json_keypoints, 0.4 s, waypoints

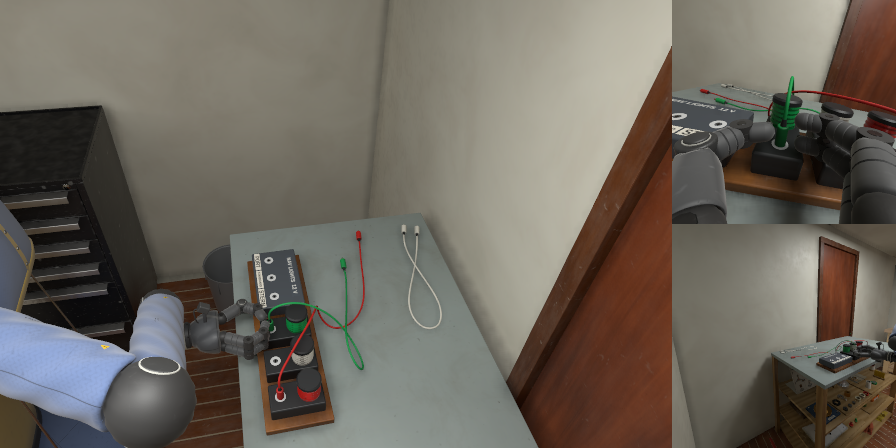R 731 -206 84, 100 1 -5, 2 -99 12, 23, tips 0 -23 159, 15 22 160, -15 24 160. Base. Camera 691 -934 1056, 20 71 -67, 97 -24 3
{"arm": {"points": [611.0, -207.4, 90.4, 730.4, -184.5, 81.8, 731.3, -227.2, 86.9], "thumb": [0.0, -22.8, 158.5], "index": [15.2, 21.5, 160.3], "middle": [-15.2, 23.9, 160.0]}, "base": [0.0, 0.0, 0.000]}

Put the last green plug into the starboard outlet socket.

{"arm": {"points": [604.6, -208.6, 147.9, 717.4, -184.9, 108.1, 719.8, -227.2, 112.7], "thumb": [0.0, -23.1, 158.6], "index": [15.2, 20.9, 159.9], "middle": [-15.2, 21.4, 159.9]}}
